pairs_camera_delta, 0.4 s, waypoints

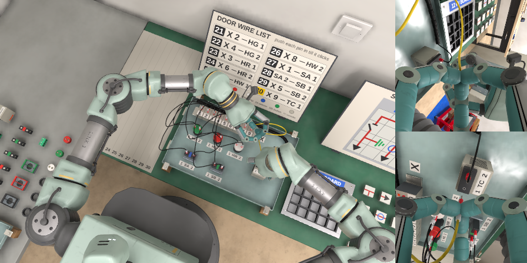R 212 104 1069, -5 12 99, -63 77 -13, 0, tips 0 -9 132, 6 3 132, -8 5 132. L 202 13 1032, 66 65 37, 70 -36 -62, 0, tips 0 6 134, 6 -4 134, -6 -3 134. Base. Camera 1196, 0 -27 -96

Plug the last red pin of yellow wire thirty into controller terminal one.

R: position x=+2 y=+6 z=+16 rotation rx=-0.5 ry=-0.1 rz=+0.0 grip=+2 thumb thumb_x=+0 thumb_y=+13 thumb_z=-10 index index_x=-16 index_y=-8 index_z=-15 middle middle_x=+17 middle_y=-13 middle_z=-17 | L: position x=+0 y=+0 z=+0 thumb thumb_x=+0 thumb_y=-5 thumb_z=-4 index index_x=-6 index_y=+4 index_z=-5 middle middle_x=+7 middle_y=+4 middle_z=-5 | base forward=+0 left=+0 turn_left=+0.0
